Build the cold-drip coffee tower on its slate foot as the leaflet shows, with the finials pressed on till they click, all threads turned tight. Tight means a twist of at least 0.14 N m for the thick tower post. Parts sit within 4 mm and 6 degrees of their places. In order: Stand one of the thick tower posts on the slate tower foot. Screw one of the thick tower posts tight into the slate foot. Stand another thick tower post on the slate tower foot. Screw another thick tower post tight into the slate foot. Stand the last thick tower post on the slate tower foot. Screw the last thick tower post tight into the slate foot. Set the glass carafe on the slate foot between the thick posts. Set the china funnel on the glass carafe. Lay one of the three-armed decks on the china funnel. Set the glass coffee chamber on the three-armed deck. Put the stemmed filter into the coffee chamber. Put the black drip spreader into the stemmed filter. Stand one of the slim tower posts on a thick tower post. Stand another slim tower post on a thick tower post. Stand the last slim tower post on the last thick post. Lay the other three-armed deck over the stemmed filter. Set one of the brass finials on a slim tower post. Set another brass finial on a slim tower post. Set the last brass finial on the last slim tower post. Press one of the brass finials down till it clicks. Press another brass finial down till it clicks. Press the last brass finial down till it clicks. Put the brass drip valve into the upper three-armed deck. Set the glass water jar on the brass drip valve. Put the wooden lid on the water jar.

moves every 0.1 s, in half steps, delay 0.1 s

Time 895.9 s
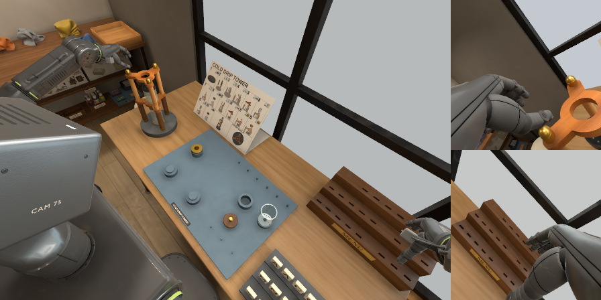C551 R608620284500600500566500575081t513490603i518589604m503590605r489590602l476588586e558590201 L401614455517591537483539410040t553457595i522403599m505408607r491461584l483465566e352599355

Lt490465473m499478487l485441500
Lt492485488i500494495m499491492r500475488l493469490
Lt497499500i497506506m499503502r501497498l499492495
Lt498512508i492531520m499532515r501518511l500503502
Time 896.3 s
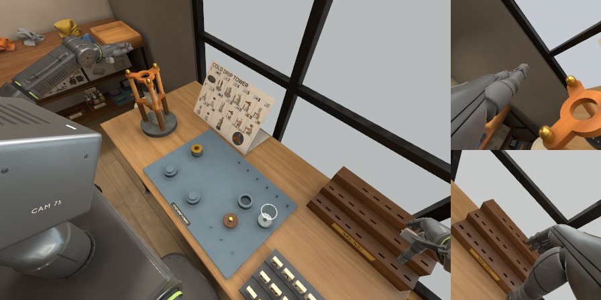C551 R608620284500600500566500575081t513490603i518589604m503590605r489590602l476588586e558590201 L401614455517591537483539410024t551415563i522382584m504375590r486384587l465405578e352599355

Lt490523511i491559523m500573505r503559508l506529509
Lt480534507i495565512m502579475r505579479l514558494
Lt473536497i500548501m502554458r505561459l515555473
Lt478527494i502525496m502519467r503525461l505534466
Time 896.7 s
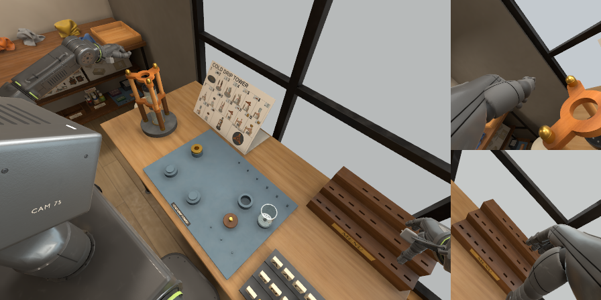C551 R608620284500600500566500575081t513490603i518589604m503590605r489590602l476588586e558590201 L401614455517591537483539410000t536441574i513444608m504455585r490456585l477448583e352599355

Lt487515495i501508498l504509478
Lt496505498r500500494l503501493
Lt498502499i500502500m500500499l502500496
L498504498i500501500
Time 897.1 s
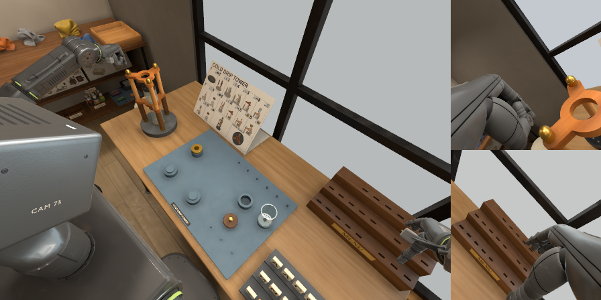C551 R608620284500600500566500575081t513490603i518589604m503590605r489590602l476588586e558590201 L401614455517591537483539410000t519462568i515459605m505463563r492467556l481468553e352599355

L498508498i500501500l500499497
L498512498
L498512498
L500512498
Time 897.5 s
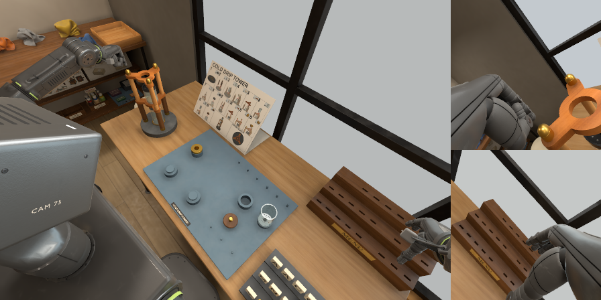C551 R608620284500600500566500575081t513490603i518589604m503590605r489590602l476588586e558590201 L401615455516591537483539410000t518463568i515459605m505463563r491466556l481467550e351599355

L500512498
L500514498
L498514498
L498512498
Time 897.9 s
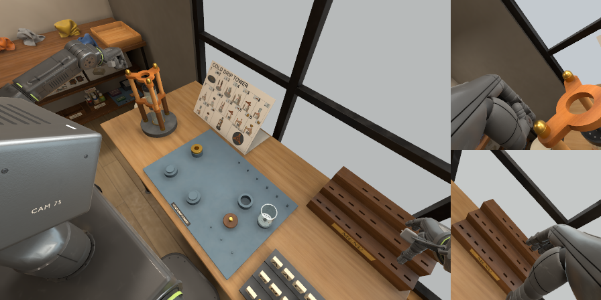C551 R608620284500600500566500575081t513490603i518589604m503590605r489590602l476588586e558590201 L401618455516592537483539410000t518463568i515460605m505463563r491466556l481467550e351599355

L498512496
L500512496
L500514498
L498518500
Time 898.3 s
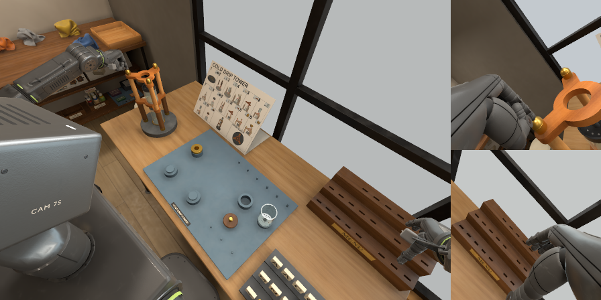C551 R608619283500600500566500575081t513490603i518589604m503590605r489590602l476588586e558590201 L401619455517591537483540410000t518463568i514459605m505463563r491466556l481467550e351599354

L498522502
L498526502i500503499
L498530502
L496502504500500500500i500505498
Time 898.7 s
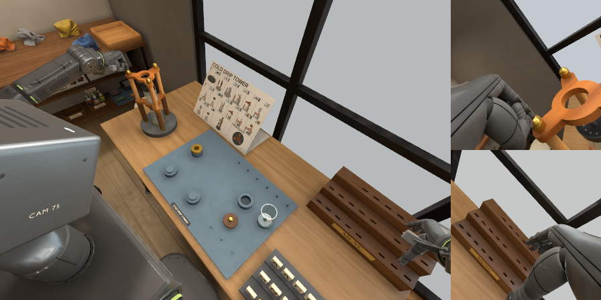C551 R608620283500600500566500575081t513490603i518589604m503590605r489590602l476588586e558590201 L402620455517591538483541410000t518463568i514457606m505463563r491466556l481467550e351599354

L496502506498500500500i501506498
hold
Li501505498
hold
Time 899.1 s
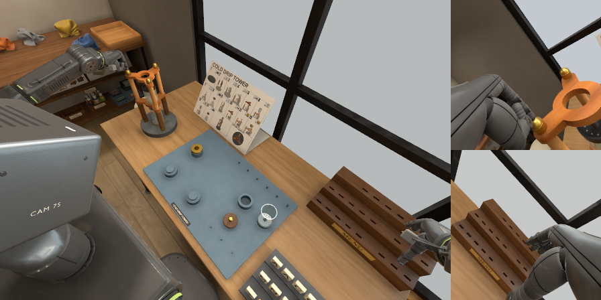C551 R608620284500600500566500575081t513490603i518589604m503590605r489590602l476588586e558590201 L401620455517591538483541410000t518463568i514459605m505463563r491466556l481467550e351599354

hold
L498478500498500502500i500504499
L502452498
L522442488i500501500
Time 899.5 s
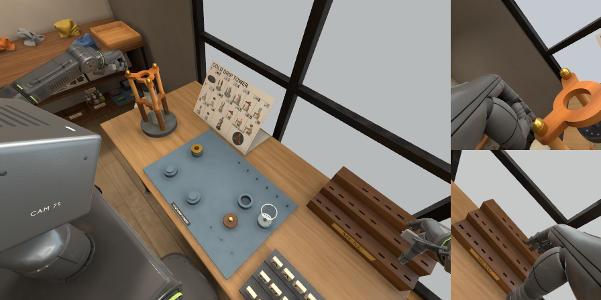C551 R608620283500600500566500575081t513490603i518589604m503590605r489590602l476588586e558590201 L401618455517591537483540410000t518463568i515463603m505463563r491466556l481467550e351599355

L544452469i500498501
L573468451i499497501
L593482441
L601496439
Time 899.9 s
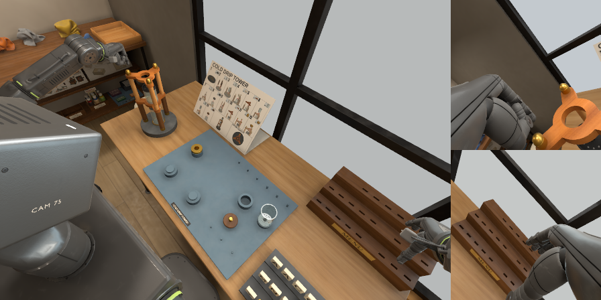C551 R608619283500600500566500575081t513490603i518589604m503590605r489590602l476588586e558590201 L410610450516591537483540410000t518463568i515461604m505463563r491466556l481467550e353599356

L593506443
L569512455
L544514469
L520512484
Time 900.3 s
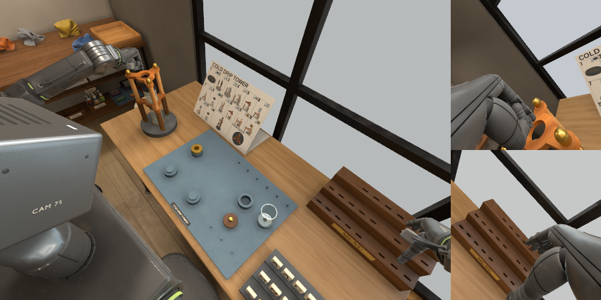C551 R608620284500600500566500575081t513490603i518589604m503590605r489590602l476588586e558590201 L426612441516591537483540410000t518463568i515461604m505463563r491466556l481467550e355598359

hold
hold
hold
hold
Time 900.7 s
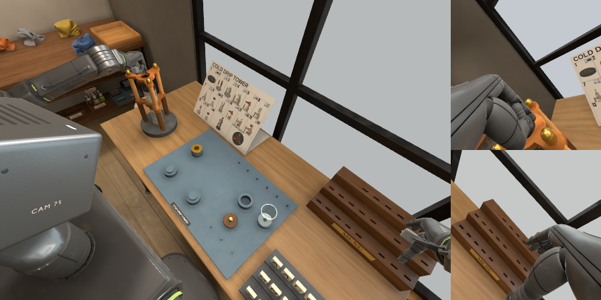C551 R608620283500600500566500575081t513490603i518589604m503590605r489590602l476588586e558590201 L427613440516591537483540410000t518463568i515461604m505463563r491466556l481467550e355599359

hold
hold
L500498496
hold
hold
L500500498
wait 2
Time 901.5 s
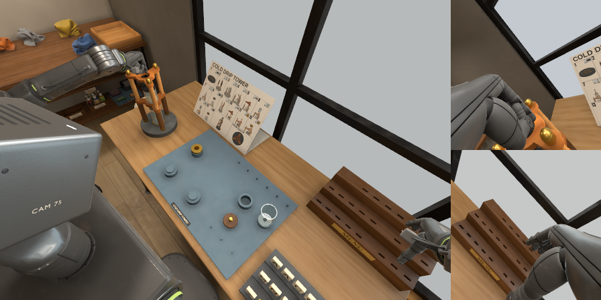C551 R608620283500600500566500575081t513490603i518589604m503590605r489590602l476588586e558590201 L427613440516591537483540410000t518463568i515461604m505463563r491466556l481467550e355599359

L498502498
L498506498
L498510498
L498512498
L496512498
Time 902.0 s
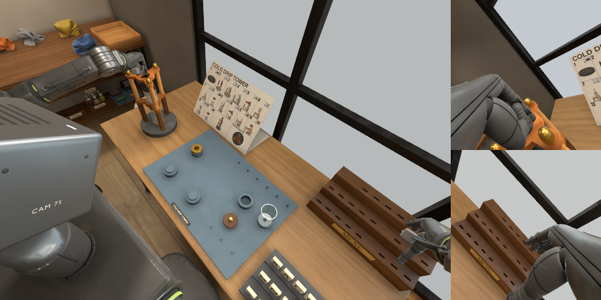C551 R608620283500600500566500575081t513490603i518589604m503590605r489590602l476588586e558590201 L427614440516591537483540410000t518463568i515461604m505463563r491466556l481467550e355599359

L496512500
L496512500
L498512500
L498514498
